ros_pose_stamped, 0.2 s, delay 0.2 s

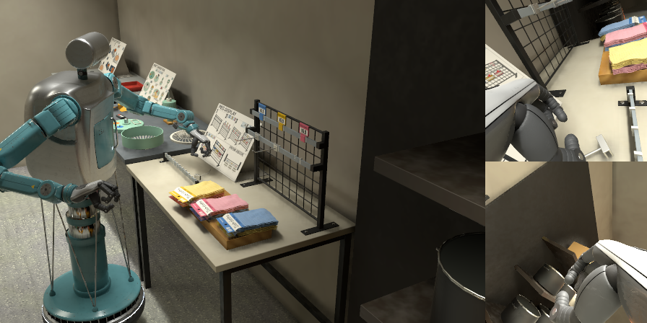R 379 -565 263, 81 -14 -57, 56 -10 82, 6, tips 18 32 107, 18 62 108, 6 43 74. L 485 282 97, -1 -36 -93, -95 30 -10, 13, tips 17 -26 106, 18 -64 108, 6 -44 74. Base. Camera 940 -2001 1005, -10 92 -37, 99 11 0
right_pose: {position: {x: 0.3786, y: -0.5646, z: 0.2627}, orientation: {x: 0.679, y: 0.570, z: 0.298, w: 0.354}}
right_gripper: {position: 0.0057}
right_thumb: {thumb_x: 0.0175, thumb_y: 0.0319, thumb_z: 0.1065}
right_index: {index_x: 0.0181, index_y: 0.0617, index_z: 0.1076}
right_middle: {middle_x: 0.0061, middle_y: 0.0435, middle_z: 0.0739}
left_pose: {position: {x: 0.4853, y: 0.2820, z: 0.0972}, orientation: {x: 0.574, y: -0.798, z: 0.147, w: 0.114}}
left_gripper: {position: 0.0131}
left_thumb: {thumb_x: 0.0171, thumb_y: -0.0258, thumb_z: 0.1062}
left_index: {index_x: 0.0177, index_y: -0.0640, index_z: 0.1075}
left_middle: {middle_x: 0.0059, middle_y: -0.0436, middle_z: 0.0737}
base: {forward: 0.0000, left: 0.0000, turn_left: 0.000}

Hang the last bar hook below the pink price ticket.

right_pose: {position: {x: 0.3785, y: -0.5646, z: 0.2627}, orientation: {x: 0.679, y: 0.570, z: 0.299, w: 0.354}}
right_gripper: {position: 0.0055}
right_thumb: {thumb_x: 0.0176, thumb_y: 0.0311, thumb_z: 0.1070}
right_index: {index_x: 0.0181, index_y: 0.0613, index_z: 0.1075}
right_middle: {middle_x: 0.0063, middle_y: 0.0435, middle_z: 0.0742}
left_pose: {position: {x: 0.4886, y: 0.2659, z: 0.0339}, orientation: {x: 0.554, y: -0.806, z: 0.116, w: 0.173}}
left_gripper: {position: 0.0084}
left_thumb: {thumb_x: 0.0178, thumb_y: -0.0310, thumb_z: 0.1056}
left_index: {index_x: 0.0182, index_y: -0.0608, index_z: 0.1070}
left_middle: {middle_x: 0.0058, middle_y: -0.0438, middle_z: 0.0738}
base: {forward: 0.0000, left: 0.0001, turn_left: 0.000}
